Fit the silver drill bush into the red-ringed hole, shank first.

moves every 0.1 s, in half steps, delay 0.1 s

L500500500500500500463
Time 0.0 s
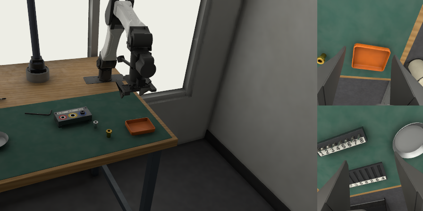C532 R362659460499600503591499542075 L498660521499600502591500541075

L488502491496504499500
L467508477492512498500
L443514458486520497500
L418518442481528495500
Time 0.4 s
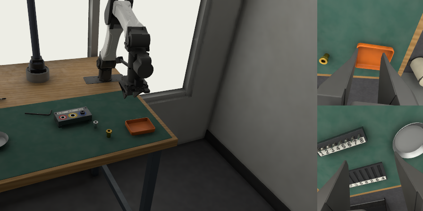C532 R362659461499600503591499542075 L495661519499600499593501537038

L404522432477534494500
L399528429477536494500
L403534434477532494500
L417536446479528495500
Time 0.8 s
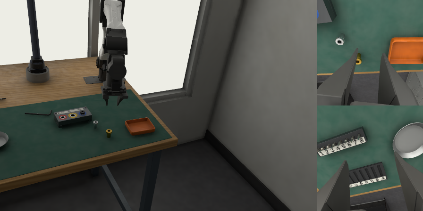C532 R362659460499600503591499542075 L479666507501599486598501518038

L436534459485522496500
L456526472488518497500
L473516483
hold
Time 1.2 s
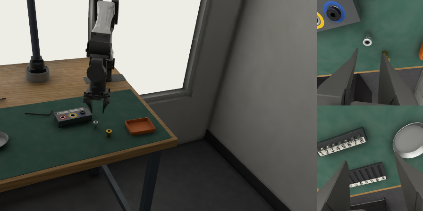C532 R362659461499600503591499542075 L469671500501597476600500505038

hold
hold
L502520499502502500500
L504532493503500503500
L502538490505500503500
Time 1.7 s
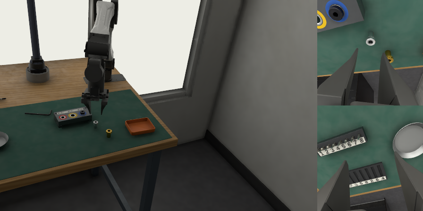C532 R362659461499600503591499542075 L468671499501597475600501504038

L504536491
L506526491503500503500
L504516493
hold
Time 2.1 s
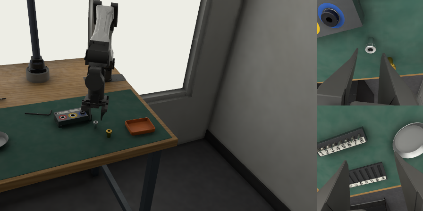C532 R362659460499600503591499542075 L468677498499598478600502504038

hold
hold
L499510498
L499516498501500502500
L500518500
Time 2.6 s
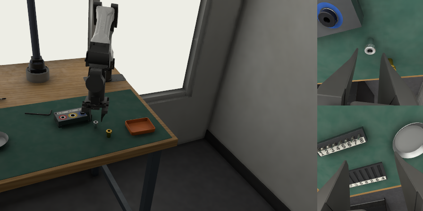C532 R362659460499600503591499542075 L468678498499598478600502504038

L498516501
hold
hold
L500508500
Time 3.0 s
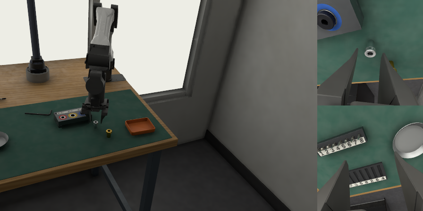C532 R362659460499600503591499542075 L468680497498598478600503504038

L500508500502500500462
hold
hold
hold
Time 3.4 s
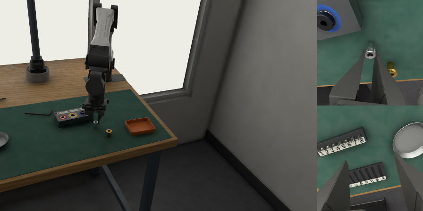C532 R362659460499600503591499542075 L468680498498598479600503504016

L500490500
L500468502
L491442502500506502500
L483416502500514502500
L461414500498520500500
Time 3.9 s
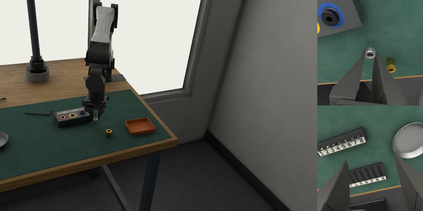C532 R362659460499600503591499542075 L468675498497598480600503503016

L428434500496526499500
L401462506498528500500
L388484508500528500500
L395494508498524500500
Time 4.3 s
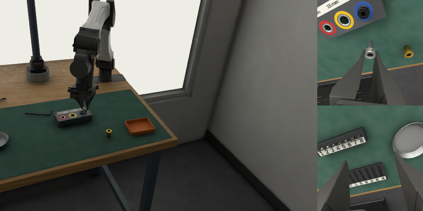C532 R362659460499600503591499542075 L456666499495598480599503488016

L406504505498522500500
L425510503498516500500
L446514503500512500500
L465512501500508500500
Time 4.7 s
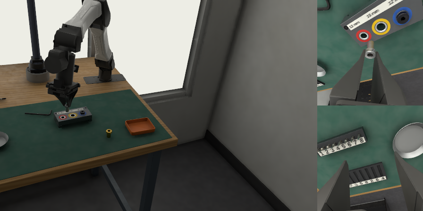C532 R362659460499600503591499542075 L440666500492598481597503476016

hold
hold
hold
L501514496
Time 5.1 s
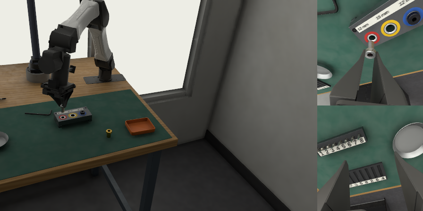C532 R362659460499600503591499542075 L437667501491598481596503473016

L504522493
L502528492
L504526493
L503520495
